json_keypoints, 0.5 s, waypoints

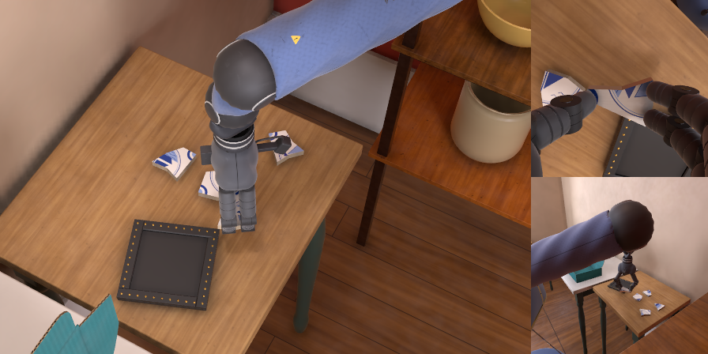R 674 91 82, -1 0 -100, -89 45 1, 47, tips 0 -34 177, 15 35 178, -15 36 178. Base. Camera 48 484 1311, 44 -32 -84, -56 -83 2
{"arm": {"points": [674.6, 90.5, 202.4, 703.7, 75.5, 82.2, 643.9, 106.0, 82.6], "thumb": [0.0, -34.2, 176.5], "index": [15.2, 35.1, 178.3], "middle": [-15.2, 35.9, 178.4]}, "base": [0.0, 0.0, 0.000]}

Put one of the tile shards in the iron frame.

{"arm": {"points": [680.2, 147.4, 202.4, 684.9, 122.8, 82.2, 673.2, 173.7, 82.6], "thumb": [0.0, -15.6, 170.7], "index": [15.2, 20.5, 175.0], "middle": [-15.2, 21.3, 175.1]}, "base": [0.0, 0.1, 0.000]}
